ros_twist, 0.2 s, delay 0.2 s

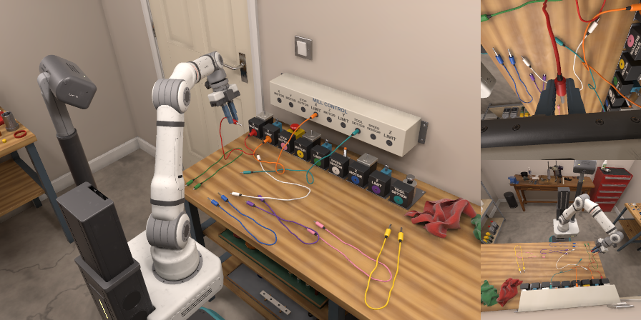R 546 195 232, -2 -38 -93, 100 -5 0, 14. Base. Camera -434 -910 1110, 54 60 -59, 69 -71 -9

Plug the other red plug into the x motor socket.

twist: {linear: {x: 0.125, y: 0.019, z: 0.006}, angular: {x: 0.03, y: 0.00, z: 1.06}}
gripper: {position: 0.000}
cmd_vel: {linear: {x: 0.000, y: 0.000}, angular: {z: 0.00}}
